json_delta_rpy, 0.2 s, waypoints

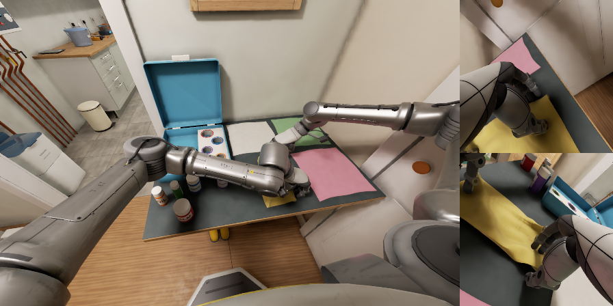R 556 -332 17, 1 5 -100, 3 100 5, 46, tips 13 20 134, 25 82 136, 6 81 135, -12 82 131. L 372 -301 16, 0 1 -100, 4 100 1, 45, tips 14 -20 134, 25 -82 135, 7 -81 135, -12 -82 132. Base. Head -12 46. Camera 133 -19 542, 68 -14 -72, -20 -98 0

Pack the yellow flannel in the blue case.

{"right": {"position": {"x": -0.8, "y": 0.1, "z": -3.2}, "rotation": {"roll": 0.3, "pitch": 0.3, "yaw": 0.1}, "thumb": {"thumb_x": 0.0, "thumb_y": 1.0, "thumb_z": 0.0}, "index": {"index_x": 0.0, "index_y": 0.1, "index_z": 0.0}, "middle": {"middle_x": 0.0, "middle_y": 0.1, "middle_z": 0.0}, "ring": {"ring_x": 0.1, "ring_y": -0.8, "ring_z": 0.5}}, "left": {"position": {"x": 0.1, "y": 0.1, "z": -2.6}, "rotation": {"roll": -0.2, "pitch": 0.0, "yaw": -0.1}, "thumb": {"thumb_x": 0.1, "thumb_y": 0.1, "thumb_z": 0.1}, "index": {"index_x": -0.2, "index_y": 0.0, "index_z": 0.4}, "middle": {"middle_x": 0.0, "middle_y": -0.1, "middle_z": 0.0}, "ring": {"ring_x": 0.1, "ring_y": 0.3, "ring_z": 0.5}}, "base": {"forward": 0.1, "left": -0.1, "turn_left": 0.0}}
